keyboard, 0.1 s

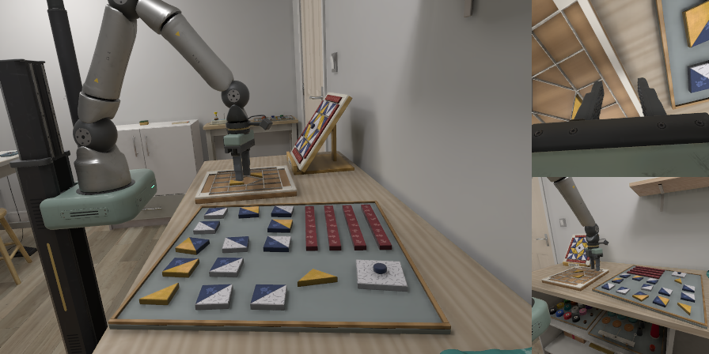R -85 257 963, 0 100 1, -32 1 -95, 44. Base. Camera 337, -2 27 96, 100 7 0

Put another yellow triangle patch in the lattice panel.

> a4 s23 q2
